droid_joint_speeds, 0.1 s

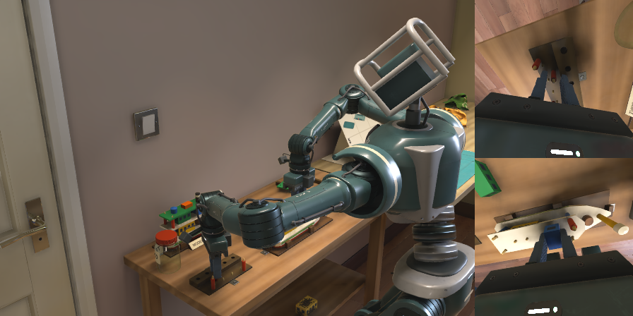R joints 104 6 -107 103 -80 72 -87, 356 45 99, 0 0 -100, 0 -100 0, 26. L joints 99 84 -115 111 85 -75 87, 364 419 37, 0 -1 -100, 87 -50 0, 26. Torso joints 351. Base. Camera -479 1213 817, 64 -68 -36, -73 -68 -2

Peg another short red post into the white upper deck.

[0.00, 0.00, 0.00, 0.01, 0.00, 0.00, 0.01, 1.00, -0.01, -0.01, 0.00, -0.01, 0.00, 0.01, 0.00, 0.76, -0.002, 0.000, 0.000, 0.00]
